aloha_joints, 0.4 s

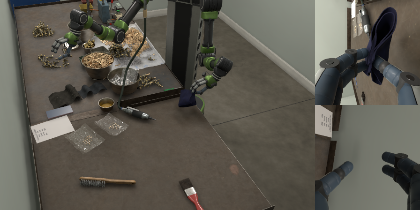R joints 14 52 83 0 -108 0, 827 -408 355, 89 -22 -39, 38 -9 92, 45, tips 0 -32 145, 12 31 146, -12 31 146. L joints 32 6 117 32 -112 -62, 539 296 133, 67 -66 -35, -25 24 -94, 3, tips 0 13 146, 12 -7 147, -12 -5 147. Torso joints 511. Camera 2031 684 1286, -71 -29 -64, -40 92 2
[0.564, 0.103, 2.041, 0.552, -1.960, -1.078, 0.02, 0.000, 0.013, 0.146, 0.012, -0.007, 0.147, -0.012, -0.005, 0.147, 0.246, 0.913, 1.443, -0.002, -1.884, -0.003, 0.36, 0.000, -0.032, 0.145, 0.012, 0.031, 0.146, -0.012, 0.031, 0.146, 0.511]

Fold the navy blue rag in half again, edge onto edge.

[0.558, 0.094, 2.023, 0.523, -1.941, -1.107, 0.00, 0.000, -0.001, 0.140, 0.012, 0.004, 0.142, -0.012, 0.005, 0.142, 0.246, 0.913, 1.443, -0.002, -1.884, -0.003, 0.36, 0.000, -0.032, 0.145, 0.012, 0.031, 0.147, -0.012, 0.031, 0.147, 0.511]
